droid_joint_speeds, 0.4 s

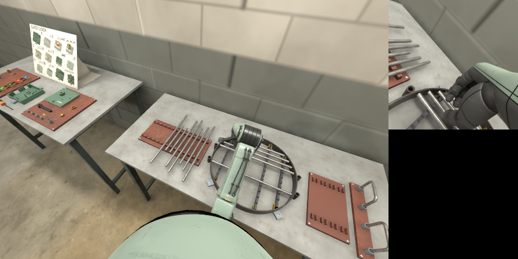R joints 30 17 112 9 -88 -15, 606 -243 98, 7 -7 -100, 97 -21 8, 15, tips 20 39 148, 31 73 150, 8 73 150, -13 48 79. Torso joints 616. Head -3 49. Camera 108 -5 774, 66 -4 -75, -6 -100 0

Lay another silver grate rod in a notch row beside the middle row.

[-0.30, 0.12, -0.12, 0.19, -0.19, -0.35, 0.87, 0.000, 0.000, 0.000, 0.000, 0.000, 0.000, 0.000, 0.000, 0.000, 0.000, 0.000, 0.003, 0.000, 0.00, 0.00]
